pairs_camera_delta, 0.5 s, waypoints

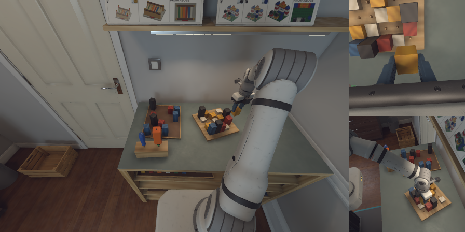R 383 -42 812, -1 69 72, 95 -22 23, 36. Base. Camera 755, 0 -69 -72

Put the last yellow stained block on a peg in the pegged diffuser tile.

position x=+11 y=+59 z=+62 rotation rx=+0.5 ry=+0.1 rz=-0.3 grip=-8 | base forward=+0 left=+0 turn_left=+0.0
